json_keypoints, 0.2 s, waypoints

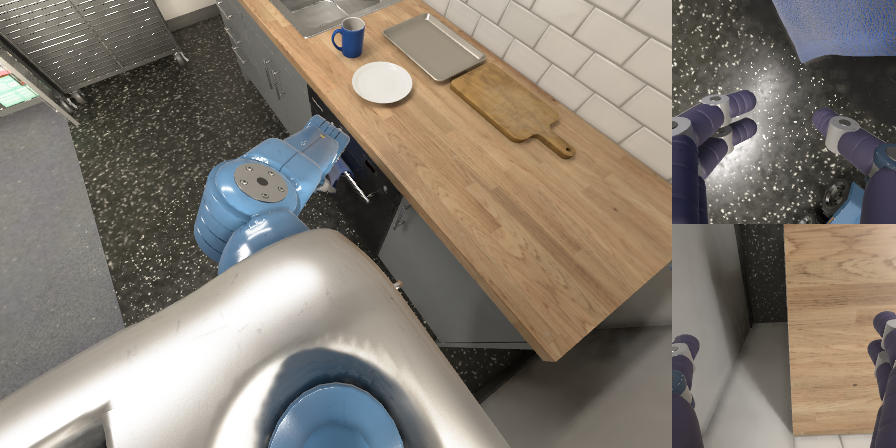R 659 -225 1114, 0 0 -100, 0 100 0, 126, tips 0 -75 146, 12 74 147, -12 74 147. L 373 598 583, 27 27 -92, 58 -81 -7, 42, tips 0 31 146, 12 -29 147, -12 -29 146. Camera 112 51 1553, 20 35 -91, 85 -53 -2
{"right": {"points": [659.7, -224.8, 1234.0, 659.4, -297.8, 1114.0, 659.4, -151.7, 1114.0], "thumb": [0.0, -74.9, 145.6], "index": [11.5, 73.6, 146.7], "middle": [-11.5, 73.6, 146.7]}, "left": {"points": [340.0, 566.0, 694.3, 390.5, 573.2, 581.3, 354.5, 623.7, 585.6], "thumb": [0.0, 30.6, 145.6], "index": [11.5, -28.6, 146.8], "middle": [-11.5, -28.5, 146.5]}}

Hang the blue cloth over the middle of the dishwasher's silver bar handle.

{"right": {"points": [659.7, -224.8, 1234.0, 659.6, -297.8, 1114.0, 659.7, -151.7, 1114.0]}, "left": {"points": [336.8, 564.5, 696.3, 389.0, 569.4, 583.1, 349.7, 624.6, 587.7], "thumb": [0.0, 32.9, 145.6], "index": [11.5, -32.3, 146.4], "middle": [-11.5, -32.0, 146.3]}}
